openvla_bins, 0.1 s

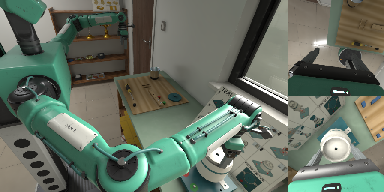R 282 213 541, -3 82 57, -15 56 -81, 93. L -168 -415 1182, -3 82 57, 35 54 -77, 110. Base. Camera 647, 3 -82 -57

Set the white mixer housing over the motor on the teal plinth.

128 132 130 128 128 128 200 128 128 128 128 128 128 255 128 128 128
